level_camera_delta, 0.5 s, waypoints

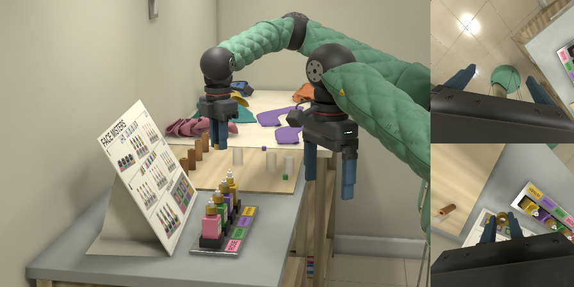R 3 481 1799, 1 100 1, 58 0 -81, 25. L 198 407 1234, 0 100 0, -41 0 91, 110. Camera 642, 0 26 97, 100 1 0

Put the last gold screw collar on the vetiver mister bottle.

R524501416500455500475 L500500500
